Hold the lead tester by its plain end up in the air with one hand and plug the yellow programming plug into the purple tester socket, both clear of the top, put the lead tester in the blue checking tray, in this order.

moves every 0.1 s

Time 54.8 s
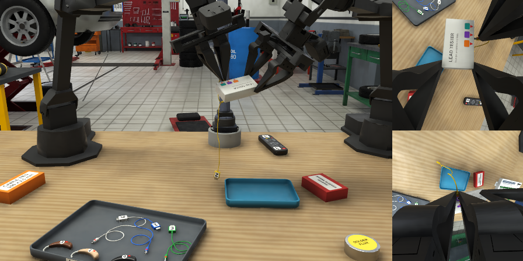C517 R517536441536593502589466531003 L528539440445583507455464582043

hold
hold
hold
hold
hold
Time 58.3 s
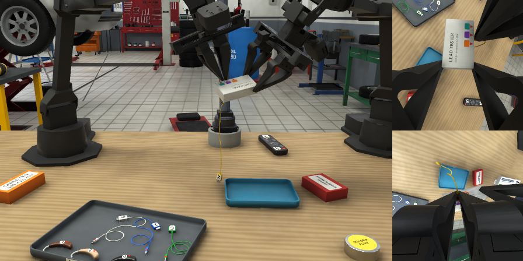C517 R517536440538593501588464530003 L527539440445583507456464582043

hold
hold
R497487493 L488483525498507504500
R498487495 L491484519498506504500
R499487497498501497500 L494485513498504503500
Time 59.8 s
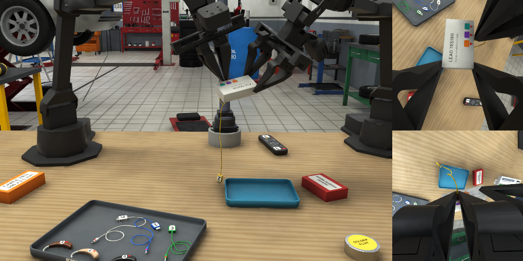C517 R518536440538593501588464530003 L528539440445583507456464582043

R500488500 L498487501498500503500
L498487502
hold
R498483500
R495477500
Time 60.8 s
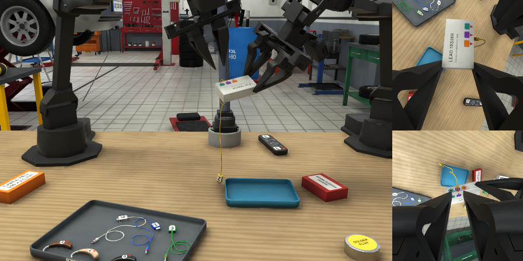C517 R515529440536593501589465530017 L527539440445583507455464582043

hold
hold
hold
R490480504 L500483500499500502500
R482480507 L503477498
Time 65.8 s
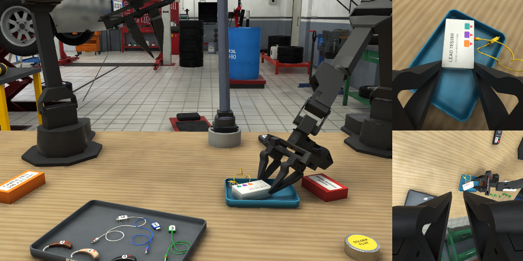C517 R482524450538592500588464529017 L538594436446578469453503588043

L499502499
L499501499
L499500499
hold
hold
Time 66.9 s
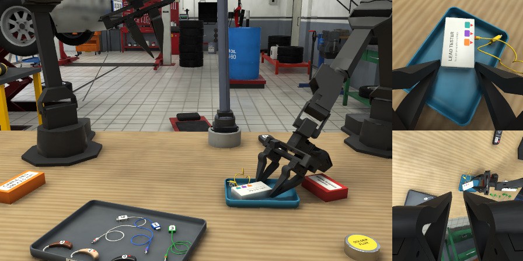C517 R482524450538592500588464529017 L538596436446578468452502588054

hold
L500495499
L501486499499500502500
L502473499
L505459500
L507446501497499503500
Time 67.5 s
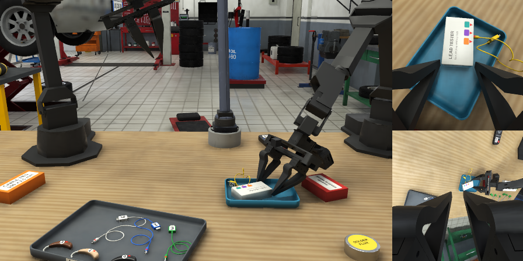C517 R482524450538592500588464529017 L539595436446579469452501588054

L514439505
L521438511
L530441518
L536445523
L539449527498500501500
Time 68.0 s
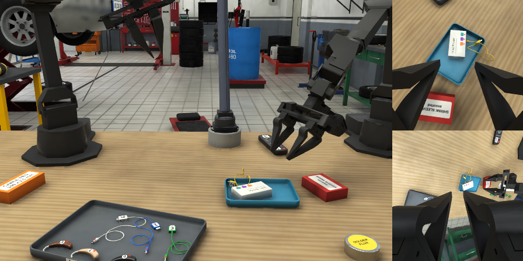C517 R482524450538592500588464529017 L548574442446578468452502588054

L539451528
L536455527
L533460524
L527468519
L521474514
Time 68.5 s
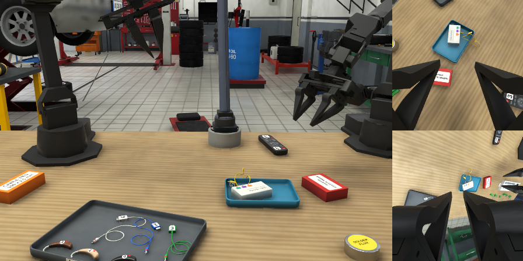C517 R482524450538592500588464529017 L561559453446578468452502588054

L513482508
hold
hold
hold
hold
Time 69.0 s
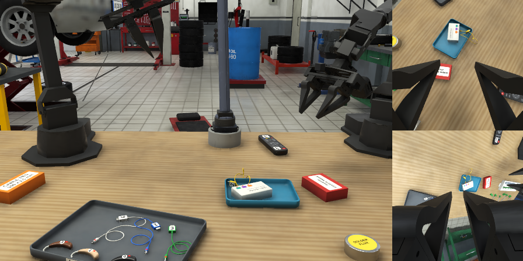C517 R482524450538592500588464529017 L564557455446578468452503588054

hold
hold
hold
hold
hold
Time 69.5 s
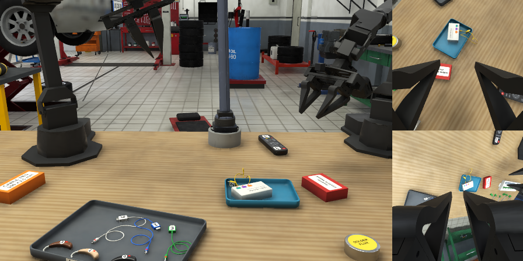C517 R482524450538592500588464529017 L564557455446578468452503588054

done
